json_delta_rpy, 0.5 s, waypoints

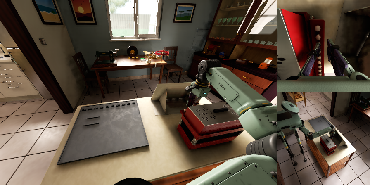R 628 -403 169, 0 0 -100, 100 5 0, 21. Base. Camera 243 -11 573, 81 -11 -58, -13 -99 0

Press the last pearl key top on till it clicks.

{"arm": {"position": {"x": -1.8, "y": 1.8, "z": 46.3}, "grip": 0.33}, "base": {"forward": 0.0, "left": -0.1, "turn_left": 0.0}}
